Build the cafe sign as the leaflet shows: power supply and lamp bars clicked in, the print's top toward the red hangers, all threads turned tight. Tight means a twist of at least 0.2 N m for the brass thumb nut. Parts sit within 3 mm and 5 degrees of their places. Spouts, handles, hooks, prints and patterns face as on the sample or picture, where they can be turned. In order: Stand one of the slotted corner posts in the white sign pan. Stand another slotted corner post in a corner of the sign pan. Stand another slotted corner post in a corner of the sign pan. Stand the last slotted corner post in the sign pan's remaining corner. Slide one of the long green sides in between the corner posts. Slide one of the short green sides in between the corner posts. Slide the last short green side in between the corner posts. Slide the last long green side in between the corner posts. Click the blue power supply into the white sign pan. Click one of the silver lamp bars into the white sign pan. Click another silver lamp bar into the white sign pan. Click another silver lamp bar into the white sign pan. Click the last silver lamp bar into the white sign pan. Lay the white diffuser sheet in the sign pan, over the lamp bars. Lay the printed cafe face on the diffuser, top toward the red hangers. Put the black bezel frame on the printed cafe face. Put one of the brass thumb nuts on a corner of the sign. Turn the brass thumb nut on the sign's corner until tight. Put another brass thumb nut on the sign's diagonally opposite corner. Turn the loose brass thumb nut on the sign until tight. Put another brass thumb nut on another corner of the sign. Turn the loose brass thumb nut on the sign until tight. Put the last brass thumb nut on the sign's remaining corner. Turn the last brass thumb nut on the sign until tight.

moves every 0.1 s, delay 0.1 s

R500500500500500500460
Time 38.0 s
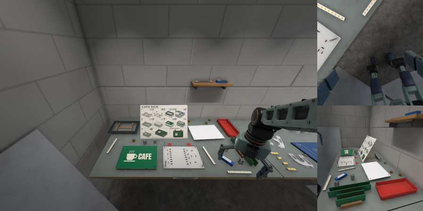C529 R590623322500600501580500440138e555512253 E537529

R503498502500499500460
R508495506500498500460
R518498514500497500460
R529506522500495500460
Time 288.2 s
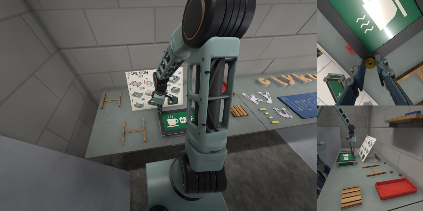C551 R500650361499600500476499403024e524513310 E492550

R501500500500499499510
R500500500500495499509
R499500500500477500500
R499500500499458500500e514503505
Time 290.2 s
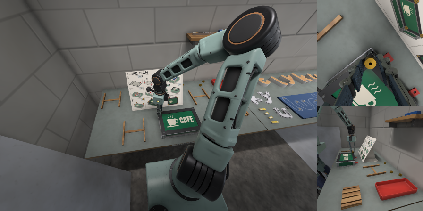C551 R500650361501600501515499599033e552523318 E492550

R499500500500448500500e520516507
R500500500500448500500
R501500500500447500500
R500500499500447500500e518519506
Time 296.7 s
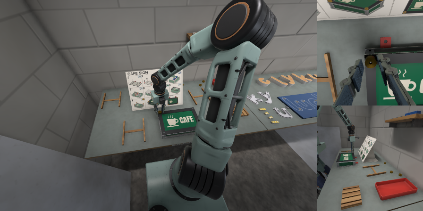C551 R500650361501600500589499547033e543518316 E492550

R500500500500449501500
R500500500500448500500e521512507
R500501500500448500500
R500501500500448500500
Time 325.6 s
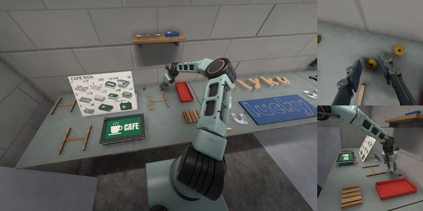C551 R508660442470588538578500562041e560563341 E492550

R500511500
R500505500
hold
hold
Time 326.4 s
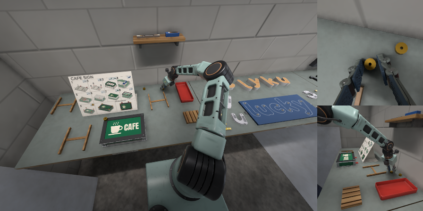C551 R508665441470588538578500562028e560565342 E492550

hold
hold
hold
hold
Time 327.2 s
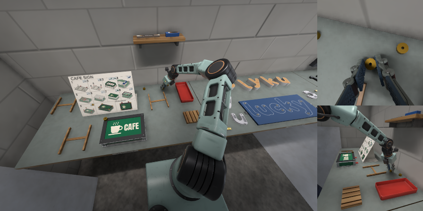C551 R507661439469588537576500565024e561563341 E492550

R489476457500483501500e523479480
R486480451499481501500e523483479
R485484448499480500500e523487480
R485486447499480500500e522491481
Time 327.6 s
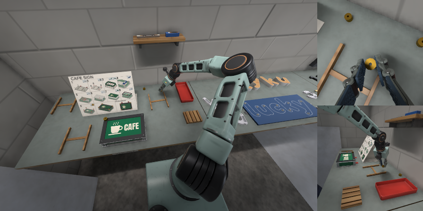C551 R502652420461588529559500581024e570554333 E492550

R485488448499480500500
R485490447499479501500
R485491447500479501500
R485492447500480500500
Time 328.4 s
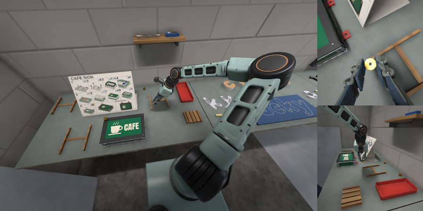C551 R490644375453588503504499600024e583547319 E492550

R485496447499480500500
R486497448500480500500
R486499449500480500500e502503500
R486499448499481500500e500504503
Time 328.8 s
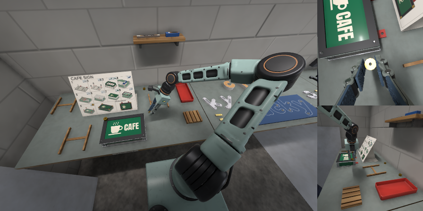C551 R484643352454588489475499597024e585546317 E492550

R485501448499481500500
R486502448499481500500
R487504453499482500500
R489506458499484501500
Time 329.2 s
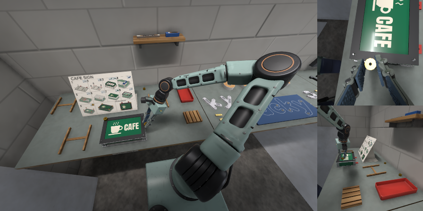C551 R479644329460588476449500586024e584546318 E492550

R493508472500489501500
R496508484500494500500
R498505493
hold
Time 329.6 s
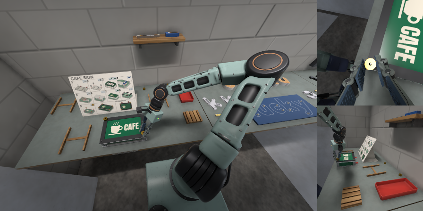C551 R476647318463588470437500578024e580547322 E492550

hold
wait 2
R500503500
R499506500499500500500
R499507500
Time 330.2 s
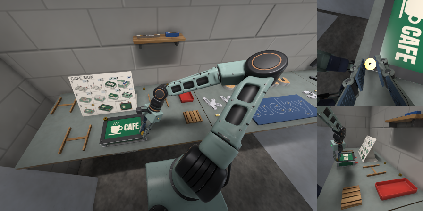C551 R476648318463588470437500578024e579547323 E492550

R500506500
R500503500
hold
hold
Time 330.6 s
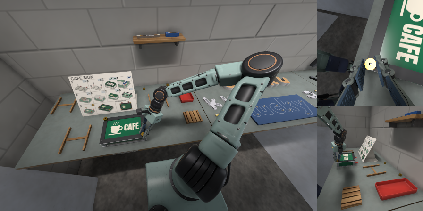C551 R476650318463588470437501578024e579549324 E492550

R500500500500500500510
hold
hold
hold
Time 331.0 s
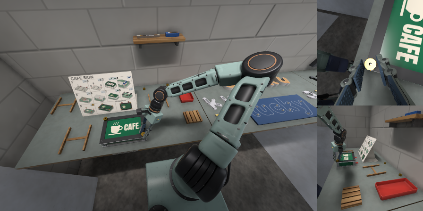C551 R476650318463588470437501578035e579549324 E492550

R500500500501500499500
R500500500502500497500
R499500500505500494500
R499501499509500490500e468468499
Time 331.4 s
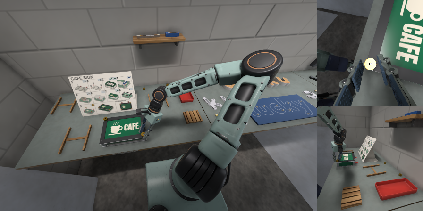C551 R476650318465589471437501578034e577547324 E492550

R499501499511500487500
R498500499512500485500
R498500499512500485500
R499501498512500485500
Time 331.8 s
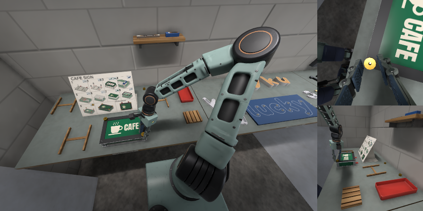C551 R475650318482597485437500578034e559531323 E492550

R500500499510500488500
R499499500507500493500
R500500500504488496500
R500500500501468499500
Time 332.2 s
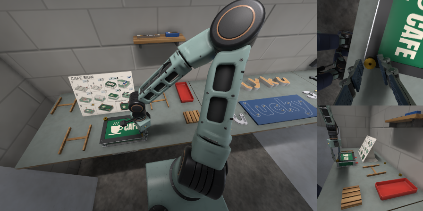C551 R475650318498600500437499578034e541520319 E492550

R500500500500454500500e516519517
R501500501500449500500
R500500500500448500500
R499500500500448501500
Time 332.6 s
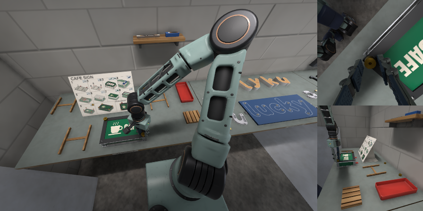C551 R475650318500600501404500529034e544527324 E492550

R500500500500449501500e513522515
R500500500500449500500
R499500500501448500500
R500501500501448500500e509521512
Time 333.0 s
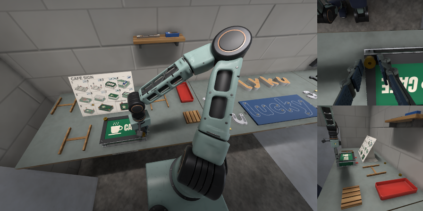C551 R474650318499600500411499454034e550536331 E492550

R501500500500448500500
R501500500500448500500
R500500500500459500500
R500501499500480500500
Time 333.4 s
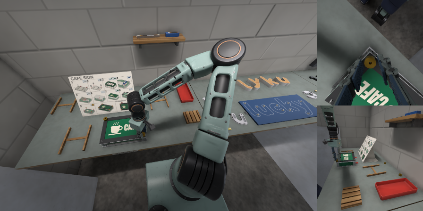C551 R475650318500600500469499405034e554544335 E492550

R499500500
hold
R500500500500500500465
hold
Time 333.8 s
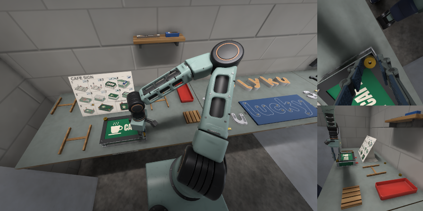C551 R475650318500600499487499401034e554546336 E492550

hold
hold
hold
hold
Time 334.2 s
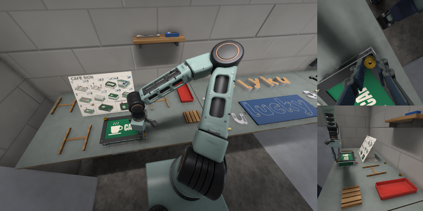C551 R475650318500600499487499401025e554546336 E492550

hold
hold
R500501500500513500500e499498499
R500501500500535500500
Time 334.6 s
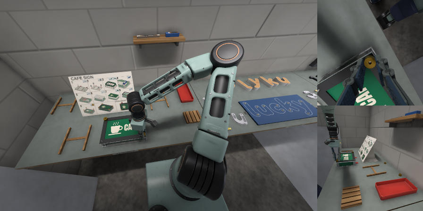C551 R475650318500600499485499401024e554546336 E492550

R500501500500550500500e494484492
R500501500500556500500
R500501499499556500500
R500501499499556500500
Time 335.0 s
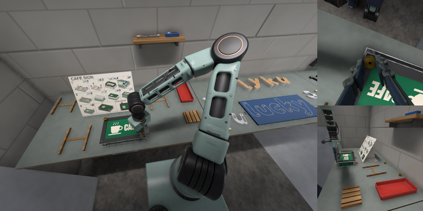C551 R475650318499600500422499437024e552539333 E492550

R500501499499556500500e488480487
R499501499499557500500
R499501499499556500500
R499501499500556500500e484480484
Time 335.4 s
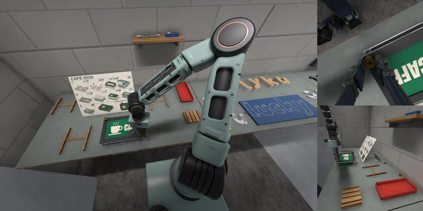C551 R475650318499600501401499515024e547530327 E492550

R499501499500556500500
R499501499499556500500
R499501499499556500500
R499501500500556499500e480484483
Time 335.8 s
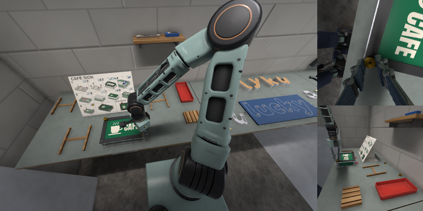C551 R475650318500600501445499583024e540521319 E492550

R499501500500556499500
R499501500500555500500
R499501500500555500500
R499501500500556500500e483490486
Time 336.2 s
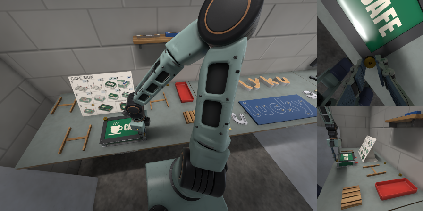C551 R475650318501600501525498597024e531514311 E492550

R499501500500556500500
R500501501500557500500
R500501501500556500500
R500501501500555500500
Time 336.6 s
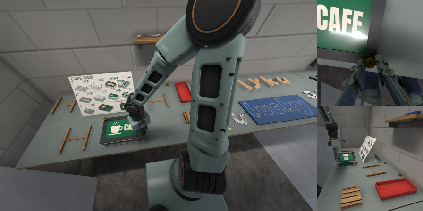C551 R475650318501600500589499546024e524510304 E492550

R500501501500556499500e488496489
R501501501500557499500
R501501501501557499500
R501501501501555499500
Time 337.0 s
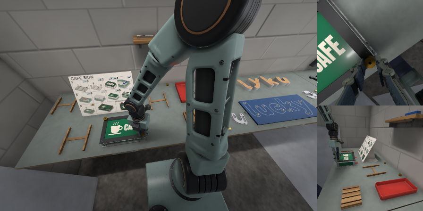C551 R474650318501600499594499465024e519508299 E492550

R501501501500556499500e491498492
R502501501500556499500
R502501500500544499500
R502501500500522499500
